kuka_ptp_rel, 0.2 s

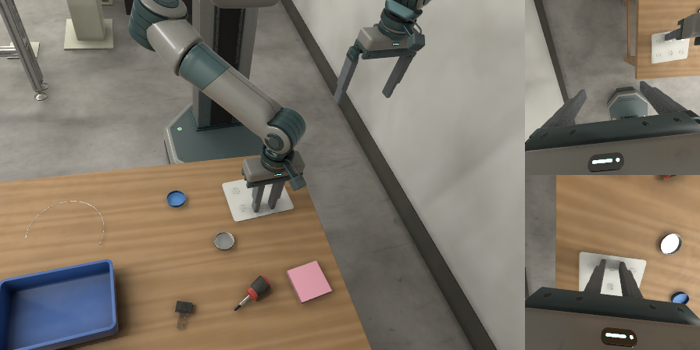R joints 90 17 -108 58 -81 75 -139, 764 -145 19, 0 0 -100, 0 -100 0, 32. L joints 101 26 -89 88 -80 97 -118, 651 118 240, 0 0 -100, 0 -100 0, 128. Torso joints 661. Camera 1209 -418 773, -55 31 -78, 32 94 14

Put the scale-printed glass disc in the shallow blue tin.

R: PTP_REL {A1 -0.15, A2 -0.06, A3 -0.03, A4 -0.05, A5 -0.07, A6 -0.13, A7 0.03}
